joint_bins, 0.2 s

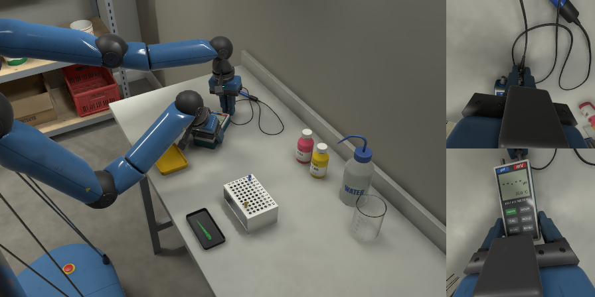R joints -11 23 98 15 -95 -27, 620 -52 22, 37 34 -87, 68 -74 0, 73. L joints -15 65 25 3 -85 57, 736 33 23, 7 -7 -99, 67 -74 10, 13. Torso joints 590. Camera 188 -1046 912, 33 68 -66, 89 -46 -3

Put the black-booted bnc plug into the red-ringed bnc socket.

128 128 128 128 128 128 173 128 127 131 128 126 128 0 128
